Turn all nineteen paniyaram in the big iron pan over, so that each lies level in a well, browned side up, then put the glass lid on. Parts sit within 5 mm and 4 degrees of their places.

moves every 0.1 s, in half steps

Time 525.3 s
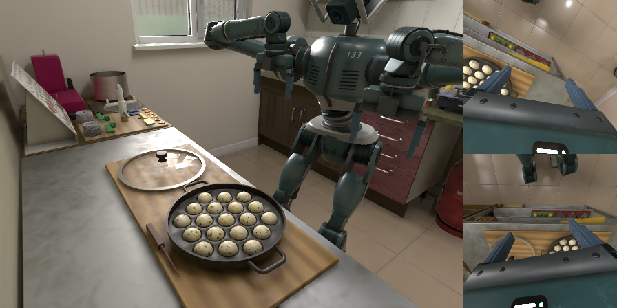C527 R537560473500600500574499433110e490518529 L588567387500600500575500434110e662523395

hold
B504501496
B515505487
B530509474
B543512464
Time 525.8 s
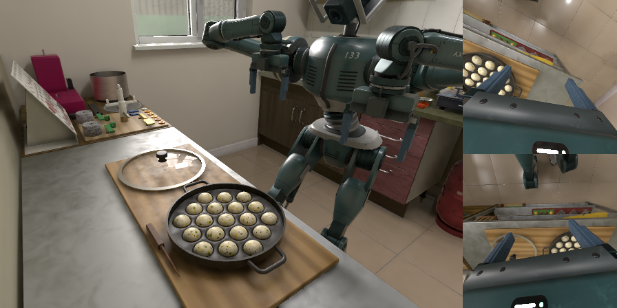C527 R531559469500600499570499429110e488518528 L577567381500600500571500430110e654523388

B551513457
B554514454
B552514455
B546512460
B535509469
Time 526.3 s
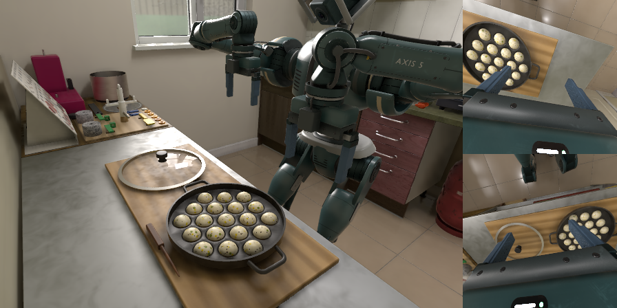C527 R510560458500600500558499418110e477518524 L541568363500600500559500419110e618523358

B521506481
hold
hold
hold
hold
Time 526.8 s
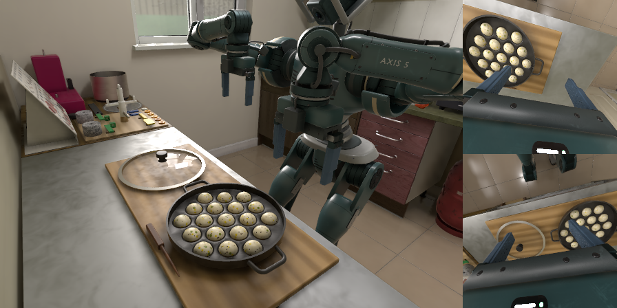C527 R508560458500600499556499417110e475518524 L537567362500600500557500418110e610523353

hold
hold
R482504514500500500460 L489518518498508499460
R461510528500500500460 L473538536496516499460
R442516542500500500462 L461554551496520499460
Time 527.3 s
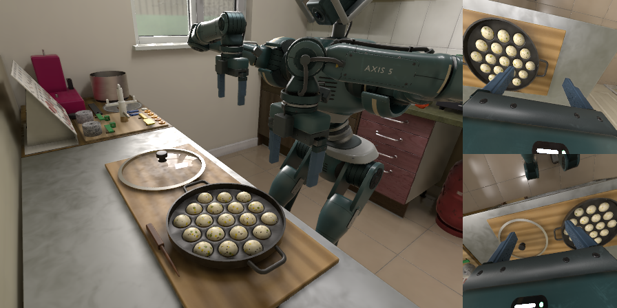C527 R502561462500600499556499417093e474520528 L533573367501600498551498414094e607524353

R434518550 L456562560496520499460
R430518551 L453568564496520499460
R432516549 L452568566496520499464e429514515
R445512539 L453568564496520499500e428516519
R466508526 L453566564496518499500e427520523
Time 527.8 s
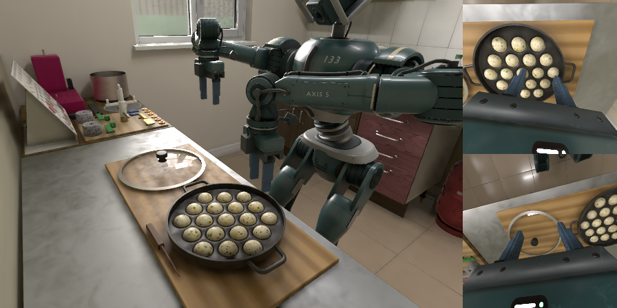C527 R485565474500600499556499417068e476527545 L520591385502600494533494406049e589529356

R484504512 L453568564496518499500
R495502505 L453566562496520499500
L463556552496520499500
L472542540496520501500
L481528524496520501500
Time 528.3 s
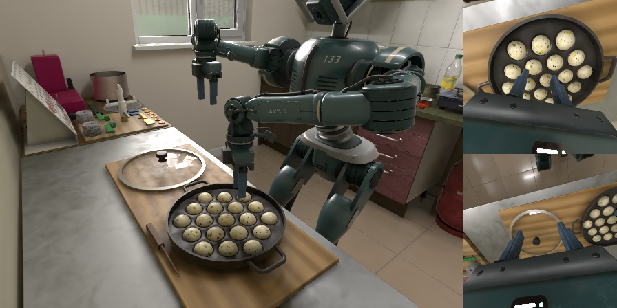C527 R484566475500600499556500417068e477528547 L509606399501599489515489402044e571536364

L488516513496518499500
L494508507496512499500
L497504503498506499500
hold
hold
hold
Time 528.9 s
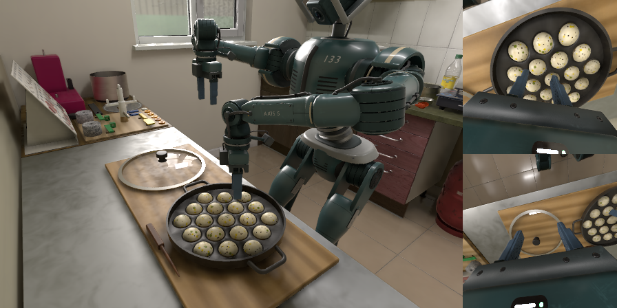C527 R484566475500600499556500417068e477528547 L508608400501599487507487401044e568537366

L500520500
L498540499498500499500
L498544493485502500500e479512515
L500536485473500499497e473500522
L502524480480500498500e484500512
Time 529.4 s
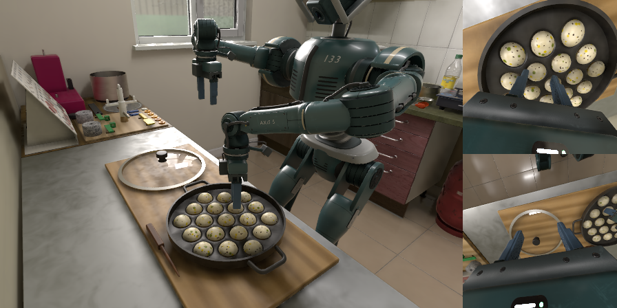C527 R484566475500600499556500417068e477528547 L508617398502597477507477403044e564540369

L503514476494500500496
L502510484504500501500
L500510500510500501497
L497504518516500500500
L498494531522500502497
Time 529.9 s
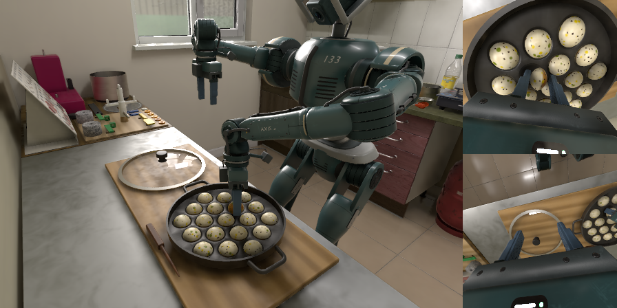C527 R484566475500600499556500417068e477528547 L508620397501598481507481402037e566542368

L499480533524500503500
L499470533523500500510
L497476534520500502500
L502486530514500502500
L526490510502500501500
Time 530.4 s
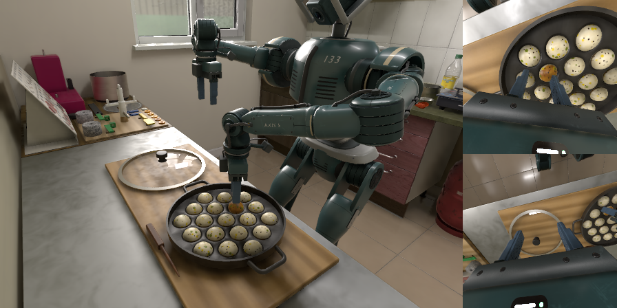C527 R484566475500600499556500417068e477528547 L508614406500600500507500400044e569542365

L554492484488500499500e527480478
L577498472482500499500e541476474
L578504472480500498500e540482476
L542518477474500497500e500492500
L499528481468500495497
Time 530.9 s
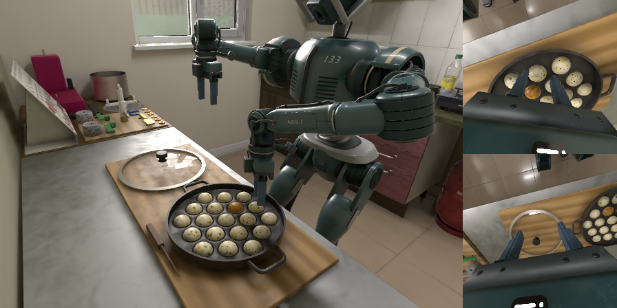C527 R484566475500600499556500417068e477528547 L524615400501599483507483402044e576538361

R498500499 L487524480478500498500
L496516476494500500497
L500512484504500501500
L500510500510500501497
L497504518518500501500
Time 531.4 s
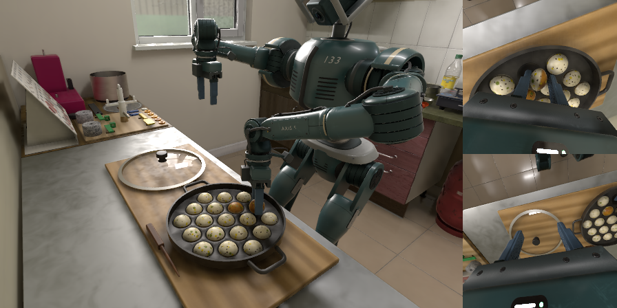C527 R484565475500600499556500417068e477528547 L522619396501597476507476403035e574540362

L498494529525500501500
L499480533524500503500
L498470535520500502509
L497474541518500501500
L500484537515500500500
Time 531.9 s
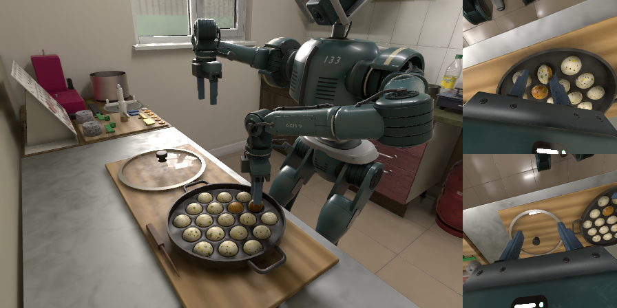C527 R484566475500600499556500417068e477528547 L522615405500600497507497400044e577541360

L513490489502500501500
L529494435488500499500e544482477
L538500409482500499500e555480474
L537502415482500499500e549488481
Re502500501 L523504448e529494487
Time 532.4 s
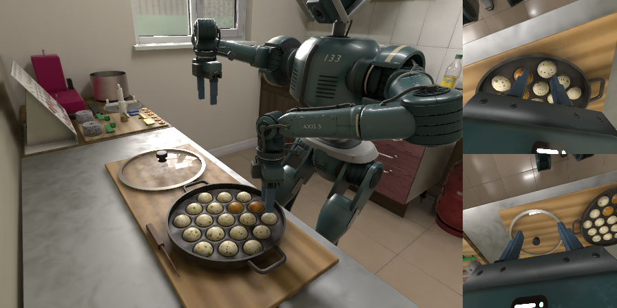C527 R484566475500600500556500417068e477528547 L529613391500599489507489401044e587538356

L507500483496500499500
hold
hold
L500516494484500498500
L499528487471500498497
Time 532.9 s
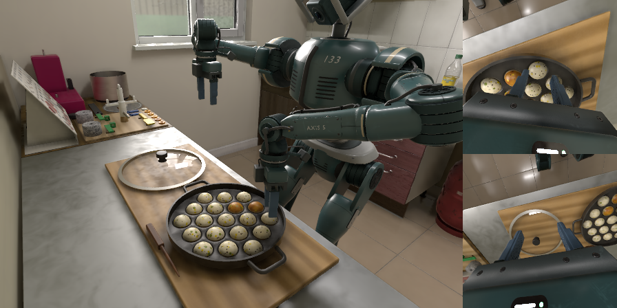C527 R484565475500600499556500417068e477527547 L530615388501598483507483402044e586537356

L502524480480500498500
L503514476
L500510484504500501497
L500510500510500501500
L499504518518500501497
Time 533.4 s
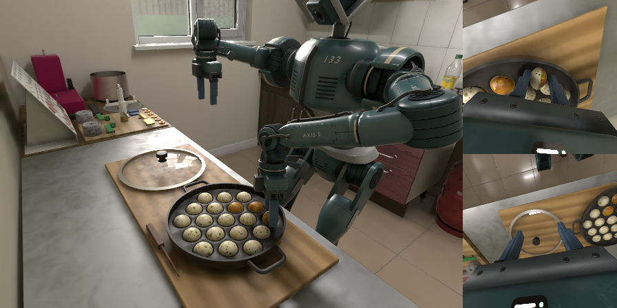C527 R484566475500600499556500417068e477527547 L530619385502597477506477403038e586539356

L498494531524500503500
L497480532524500503500
L497470532520500502509
L498474535518500501500
L495486532515500500500
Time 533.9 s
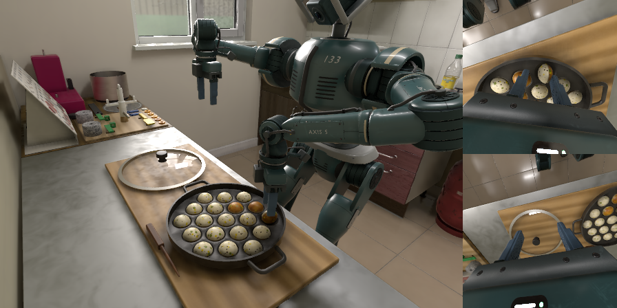C527 R484566475500600499556500417068e477527547 L529615392500600495507495400044e589539355

L473492507502500501500
L446492478488500499500e458488515
L427496463482500499500e439488526
L428506461480500498500e437496530
L463520471473500499500e454498524
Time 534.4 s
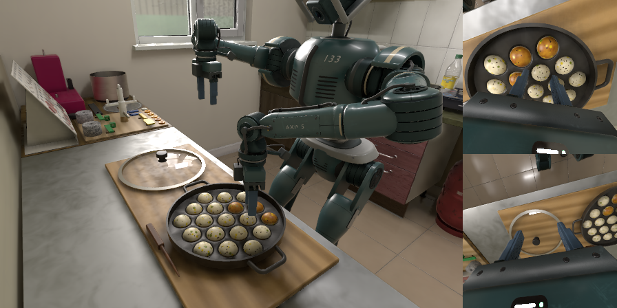C527 R484566475500600499556500417068e477527547 L515613388501599488507488401044e578538360

L501528482469500500497
L514522481479500500500
L508514477494500500497
L502512484504500499500
L500512500510500501497
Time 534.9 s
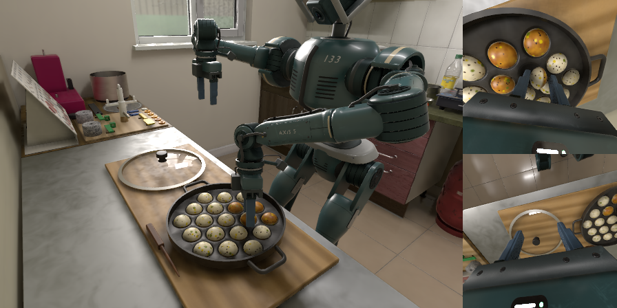C527 R484566475500600499556500417068e477527547 L516618383501597474507474404038e575539361

L499504518516500500500
L498494531523500500500
L497480532524500503500
L500470531522500502509
L499474533518500501500
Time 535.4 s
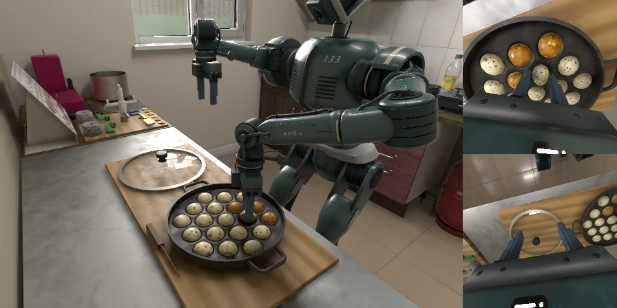C527 R484566475500600499556500417068e477527547 L516617389500600492507492401036e579540359

L491486531515500500500
L454492508502500501500
L416494482488500499500e433494539
L398498471482500499500e418494554
L399502467482500499500e421500561
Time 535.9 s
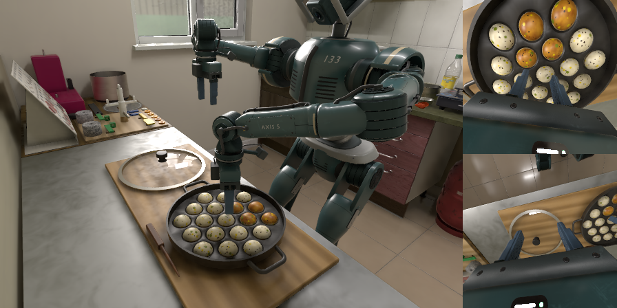C527 R484566475500600500556500417068e477527547 L500613390501600493507493401044e567540367

L420502473
L447500483496500501500
L476500491
L493500496
hold
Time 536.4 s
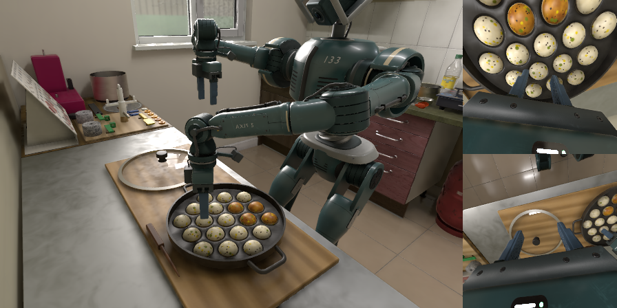C527 R484566475500600499556500417068e477527547 L488613386501599488507488401044e558542375

hold
L500516492484500500500
L500528484469500498497
L502524480480500498500
L503514476494500500497
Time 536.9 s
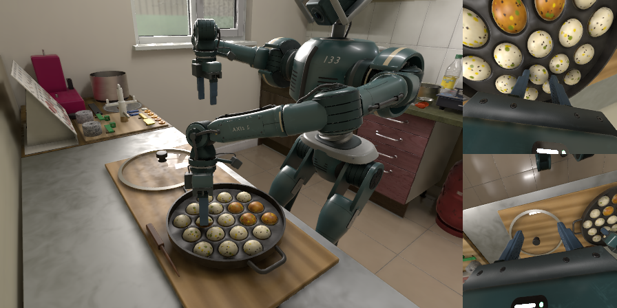C527 R484566475500600499556499417068e477527547 L488618383502597474507474404038e555542378

L501512482504500501500
L500510500510500501497
L499504518516500500500
L498496529522500502500
L497480532524500503500
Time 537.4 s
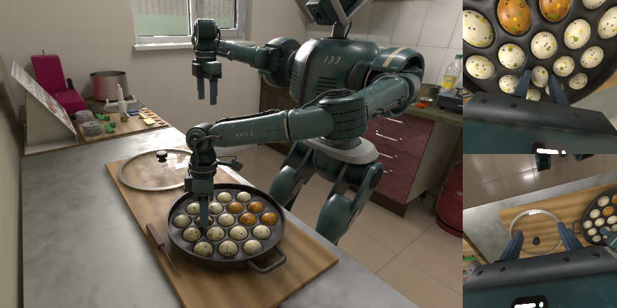C527 R484566475500600499556500417068e477527547 L488618385501599488507488401035e557545376

L499470533522500502508
L498474535518500501500
L493484533515500500500
L471492506502500499500e476494526
L450494478488500499500
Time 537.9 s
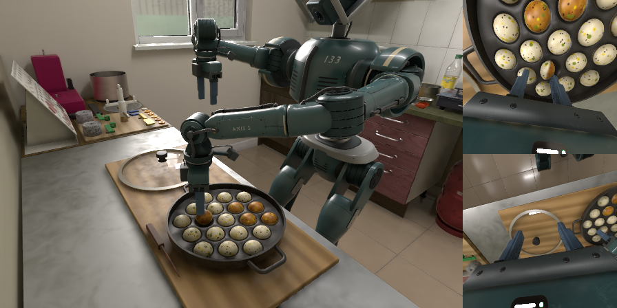C527 R484565475500600499556500417068e477527547 L483613391500600498507498400043e556544377

L440496469484500500500
L442502471485500500500
L449506473485500500500
L479518479475500499500
L506530485469500500497
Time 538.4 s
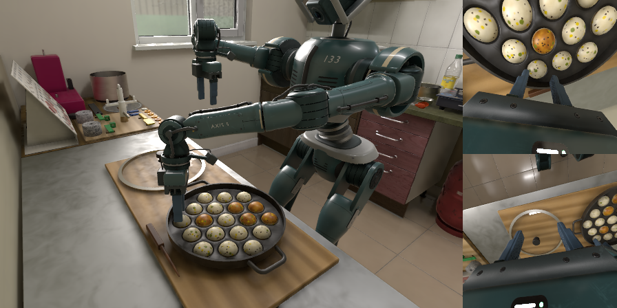C527 R484566475500600499556500417068e477527547 L473616384501598479507479402043e545546393

L514524481480500498500
L507514475494500498497
L500512484504500501500
L500512500510500501497
L500504516516500500500
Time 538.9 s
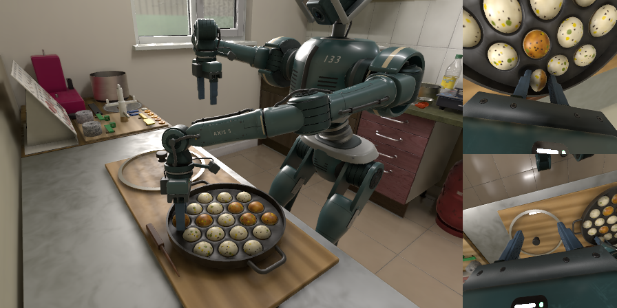C527 R484566475500600499556500417068e477527547 L474619381502598479507479403035e546549392

L498494529522500502500
L499480533524500503500
L499470533522500502509
L497474541518500501500
L500484535515500500500
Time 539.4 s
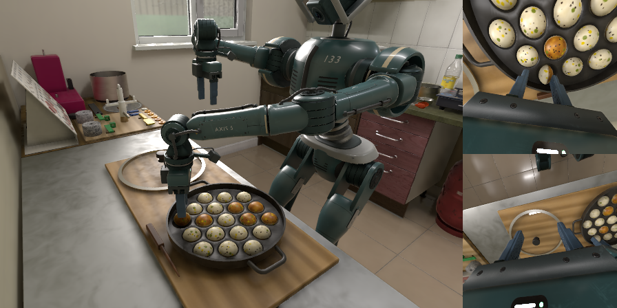C527 R484566475500600499556500417068e477527547 L473614391500600499507499400044e547547389

L513490489502500499500e514486479
L531492434488500499500e525478457
L543498408482500499500
L544506409480500498500
L523518440473500499500
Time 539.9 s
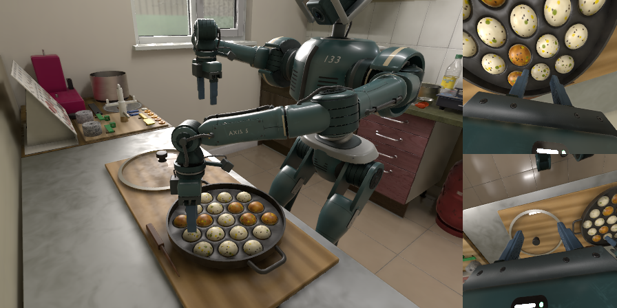C527 R484566475500600499556500417068e477527547 L482614373501599485507485401044e555544379

L499528473469500498497
L494524486480500498500
L500514479494500500497
L502512484504500501500
L500512500510500501497
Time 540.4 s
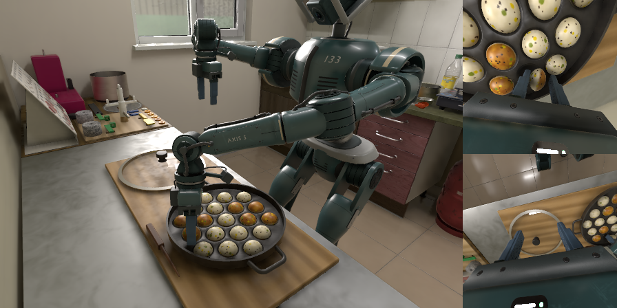C527 R484565475500600499556500417068e477527547 L482619369501597476507476403035e554546380

L497504518516500500500
L498494529523500500500
L499480533525500501500
L497472532522500502509
L497476532518500501500
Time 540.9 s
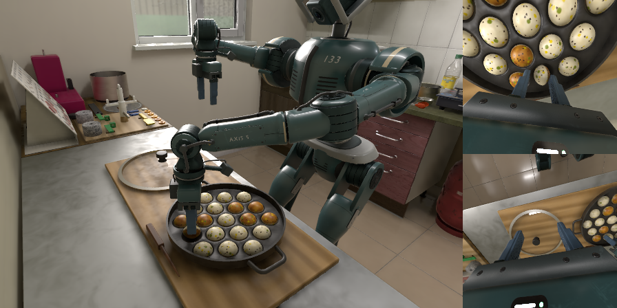C527 R484566475500600499556500417068e477527547 L481616375500600494507494400039e555547379

L501484532516504500500
L522488519508516502500e523486471
L543488502499530502500e542474454
L554490494495538503500e550482450
L552496494495536503500e545492457
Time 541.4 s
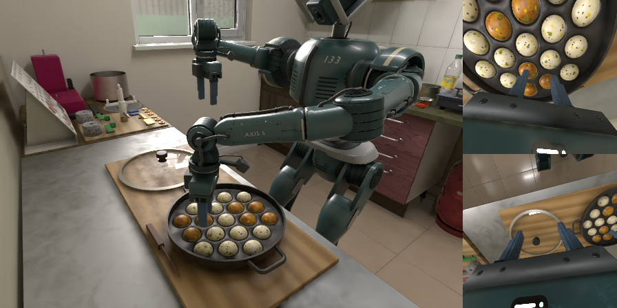C527 R484566475500600499556499417068e477527547 L490612379498600499484498401044e563543370

L530500496498522501500e530494475
L509500498
hold
L500500500
L504500499500502500500
